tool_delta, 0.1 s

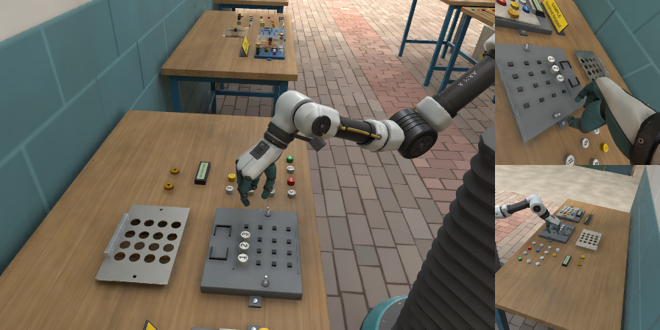R 32 538 632, 0 100 0, -85 0 -53, 20, tips 15 22 124, 16 71 125, 6 43 73, -10 40 64, -22 40 57. Base. Camera 608, 1 58 82, 100 -2 0

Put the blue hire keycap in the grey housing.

R464458500500500493499t500500500i500500500r500500502l500500502 B500500500
